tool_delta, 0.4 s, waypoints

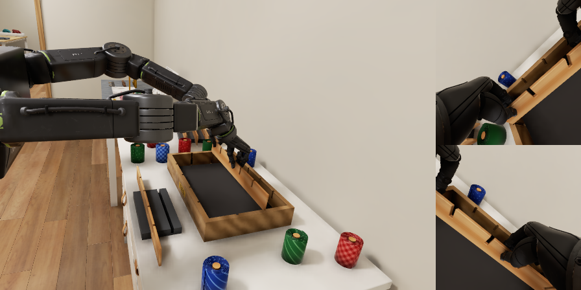R 92 391 834, -2 100 3, 94 1 35, 0, tips 12 33 104, 20 45 106, 5 45 105, -9 36 47, -18 35 42. L 32 386 992, -2 100 3, -93 -1 -37, 0, tips 13 -31 104, 21 -43 106, 5 -43 104, -8 -35 47, -18 -35 42. Base. Camera 488, 3 36 93, 100 -9 0

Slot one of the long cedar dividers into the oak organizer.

R500500504499500500500t507540473i494477487m498481487r500500500l500500500 L501500504500500500500t506460474i491524486m498517488r500500500l500500500 B500500500
